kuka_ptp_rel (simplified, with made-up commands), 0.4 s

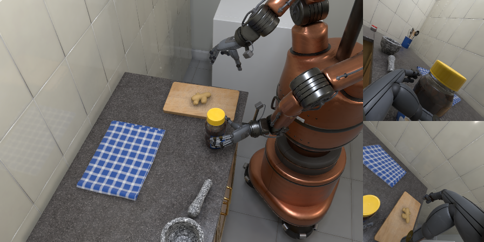R joints -75 41 -61 108 -26 49 89, 455 -95 321, -1 1 -100, 57 -82 -1, 81, tips 13 -11 103, 20 88 105, 5 90 105, -9 34 55. L joints 0 77 2 114 -16 -88 62, 521 -25 96, 54 -83 -13, -84 -54 0, 81, tips 13 21 98, 17 -101 98, 3 -102 98, -10 -101 96. Torso joints 221. Camera 997 665 1106, -28 -59 -75, -88 48 -5

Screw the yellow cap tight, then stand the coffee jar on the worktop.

R: PTP_REL {A1 0.01, A2 -0.06, A3 -0.03, A4 0.01, A5 -0.02, A6 0.00, A7 -0.04}
L: PTP_REL {A1 4.87, A2 -6.16, A3 -5.25, A4 11.93, A5 -7.46, A6 -6.59, A7 1.05}
L: SET_thumb({thumb_x -0.1, thumb_y 2.9, thumb_z -3.2})
L: SET_index({index_x -0.1, index_y -1.3, index_z -0.9})
L: SET_middle({middle_x 0.0, middle_y -0.4, middle_z -1.0})
L: SET_ring({ring_x -0.2, ring_y -2.4, ring_z -1.8})
